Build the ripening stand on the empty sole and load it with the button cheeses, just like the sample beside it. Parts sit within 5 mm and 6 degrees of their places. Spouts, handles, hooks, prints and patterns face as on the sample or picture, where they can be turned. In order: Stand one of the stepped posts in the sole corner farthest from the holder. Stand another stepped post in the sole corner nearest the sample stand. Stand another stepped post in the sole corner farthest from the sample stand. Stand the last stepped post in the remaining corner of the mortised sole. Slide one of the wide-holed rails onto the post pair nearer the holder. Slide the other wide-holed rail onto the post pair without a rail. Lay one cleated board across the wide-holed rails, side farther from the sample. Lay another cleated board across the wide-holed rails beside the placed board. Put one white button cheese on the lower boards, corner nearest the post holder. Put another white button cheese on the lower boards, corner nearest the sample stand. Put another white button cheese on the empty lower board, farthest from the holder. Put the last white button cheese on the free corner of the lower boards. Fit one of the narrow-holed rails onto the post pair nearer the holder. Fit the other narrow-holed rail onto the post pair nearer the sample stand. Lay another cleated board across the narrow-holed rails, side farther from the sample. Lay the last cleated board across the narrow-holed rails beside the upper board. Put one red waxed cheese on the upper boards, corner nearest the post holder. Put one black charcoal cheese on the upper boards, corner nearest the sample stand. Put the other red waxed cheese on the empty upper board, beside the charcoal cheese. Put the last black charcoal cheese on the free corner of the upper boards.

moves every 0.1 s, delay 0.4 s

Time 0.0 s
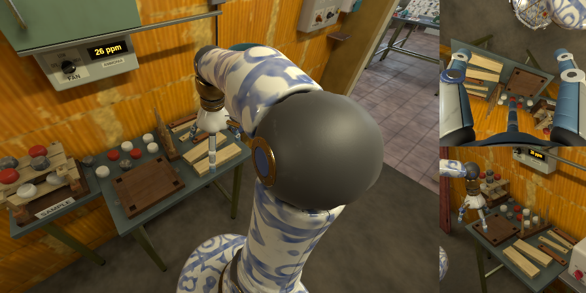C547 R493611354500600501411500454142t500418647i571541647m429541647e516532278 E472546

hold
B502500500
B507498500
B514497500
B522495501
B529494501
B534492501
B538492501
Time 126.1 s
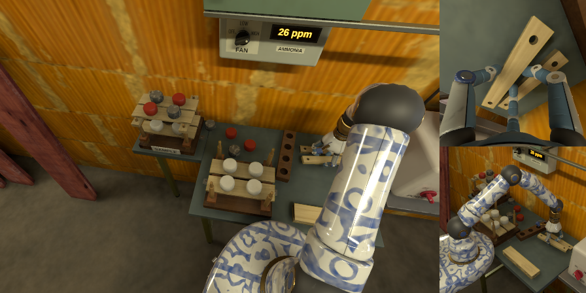C556 R605679360500600500500500600038t500470646i521514645m479514645e567562309 E518555

R467474483499480501500m500495499
R467476483499480501500
R467477483500480500500
R467478483500480500500
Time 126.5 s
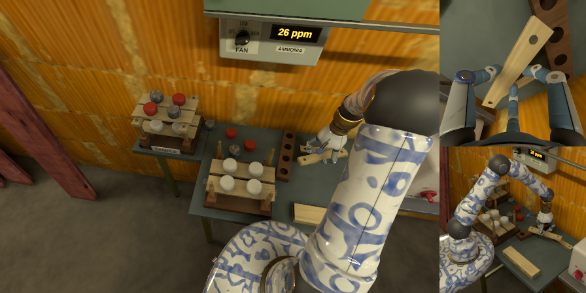C556 R591662353501600501473500596038t500470646i522514646m479514646e560549299 E518555

R468479483499481501500
R468481483499481501500
R468482483499480501500i501496499m499496499
R467482482499480500500
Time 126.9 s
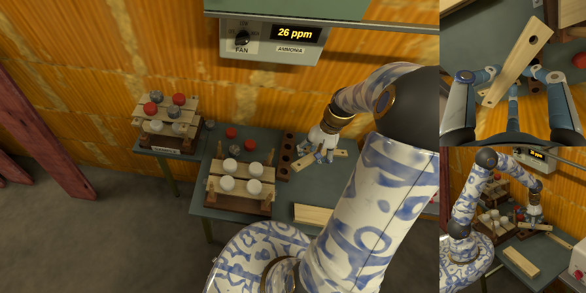C556 R577652346501600501446500584038t500470646i522513645m479513646e553539287 E518555

R467484483500481500500
R467486483500481501500
R468487484499481501500
R469489484499481500500
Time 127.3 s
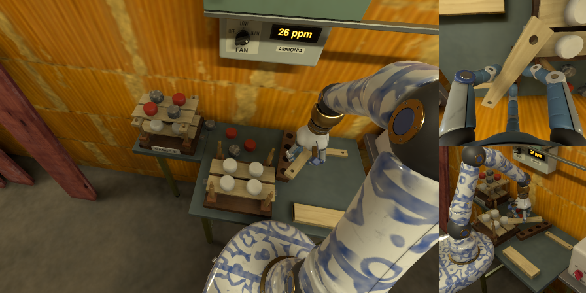C556 R563643339500600500424500565038t500470646i522513645m479513645e548534275 E518555

R471494484499482500500
R475499486500484501500
R483505491500490501500
R491508496500495501500
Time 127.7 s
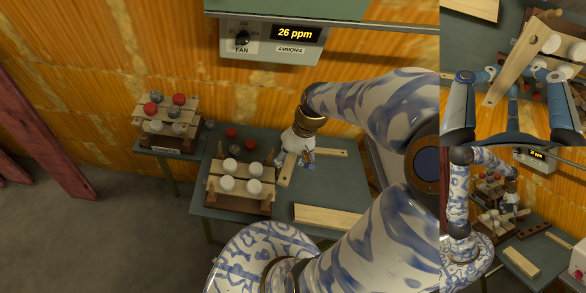C556 R549637332500600501409500541038t500470646i522513645m479513645e543530264 E518555

R496507499
R499503500500499500500
R500501499
hold
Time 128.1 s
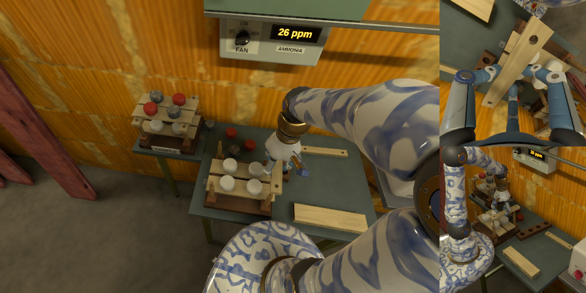C556 R538637326500600501402500520038t500470646i522513645m479513645e541529259 E518555

hold
hold
hold
R499502499502500500500
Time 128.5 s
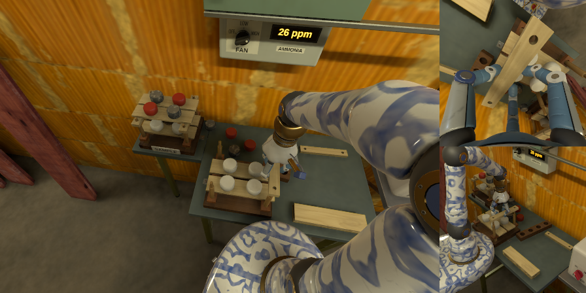C556 R537639326500600500402500517038t500470646i522513645m479513645e541530259 E518555

R499505498504500499500
R499506498
R500505499
R500504501
R500503501
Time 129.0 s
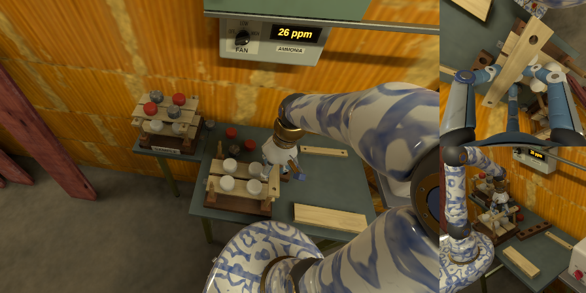C556 R537640326500600502402500517038t500470646i522513645m479513645e541530259 E518555

R500502500
hold
hold
hold
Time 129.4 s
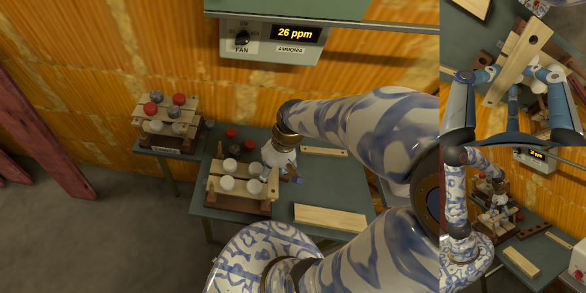C556 R537642326501600504402500517038t500470646i522513645m479513645e541530259 E518555

R500508500
R501516500
R501516500
R500510500
R500505499
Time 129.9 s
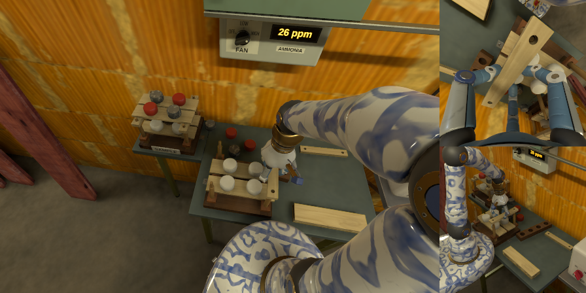C556 R537642326501600504402500517038t500470646i522513645m479513645e541530259 E518555

hold
R500500500
hold
Rt500505499i501497501m500497500
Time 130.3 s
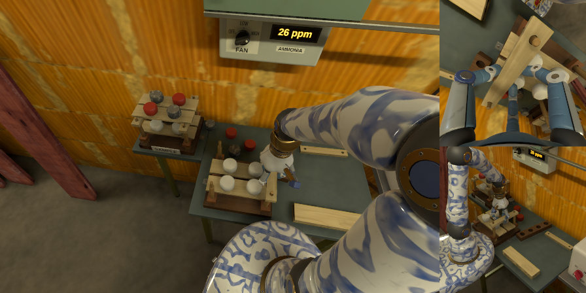C556 R537648326501600504402500517038t500470646i522513645m479513645e541530264 E518555

Rt500502500i500499500m500499500
Rt500499500i500500499m499500500
R500499500t500499500i501501500m499501500
Rt500498500i502501500m498501500
Rt500498500i503501500m497501500
R500498500t500495499i506503500m493503500
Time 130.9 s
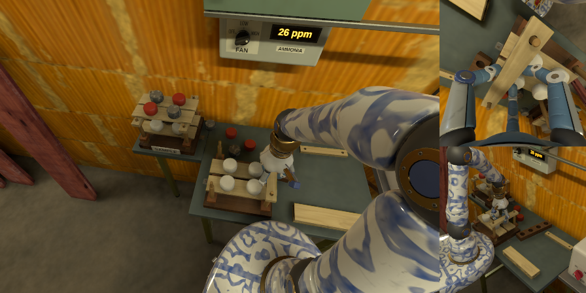C556 R537648326501600504402500517039t500469647i522514645m478513645e541530264 E518555

R501489501t500495500i508504501m492504501
R503480502500502500500i507504501m493504501
R509476506500506500500i505502501m495503501
R516478511500510500500t500499500
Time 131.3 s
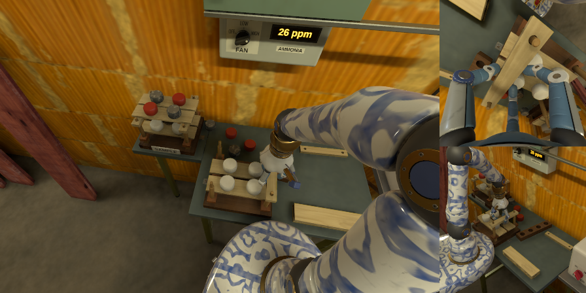C556 R537648326501600504402500517044t500466647i524515645m476515645e541530264 E518555

R523486517499514500500
R528494520499517500500i501501500
R530502522499519500500
R530506521500519500500
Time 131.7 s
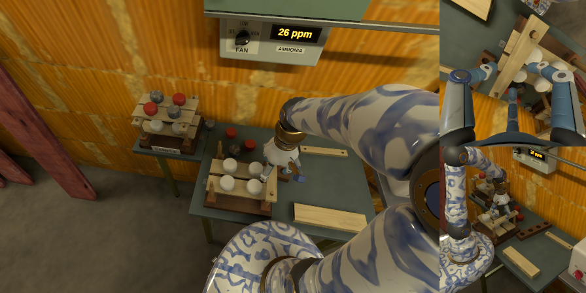C556 R539641327501600504402500521058t500462647i532519646m468519646e541530260 E518555

R530509521500519500500
R530512521500519499500
R530514521500519499500
R530515521500519500500e507512528
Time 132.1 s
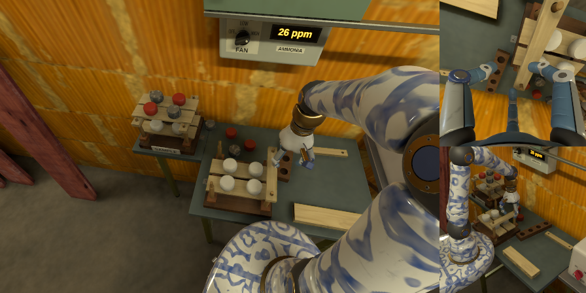C556 R552638336501600502412500547061t500461647i533519646m467519647e544531265 E518555

R531516521500519500500e507514529
R530518521500519500500
R530519521501519500500
R530520521501519500500
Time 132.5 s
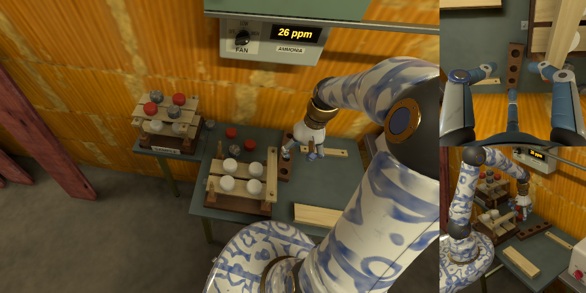C556 R565643344502600501429501570061t500461647i533520646m467519647e548534277 E518555

R530521521500519500500
R530522521500519500500
R531522521501519500500
R530523521501519500500
